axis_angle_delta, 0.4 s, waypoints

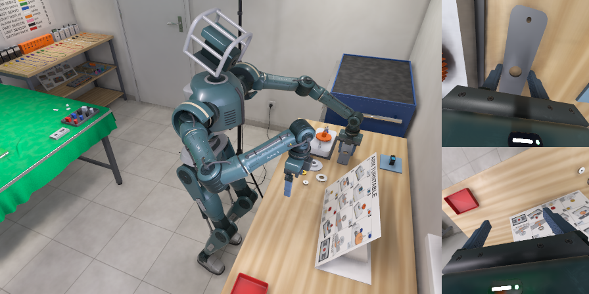R 487 -252 312, 0 0 -100, 0 100 0, 110. L 574 402 15, -1 1 -100, 100 4 -1, 53. Base. Camera 669 -993 1037, -42 67 -61, 86 51 -3

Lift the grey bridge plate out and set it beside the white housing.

right position: 0.0 0.0 0.0
left position: 0.0 0.0 -0.5; rotation: 0.66 -0.70 -0.27 0.1; gripper: 4.3
base: 0.0 0.0 0.0
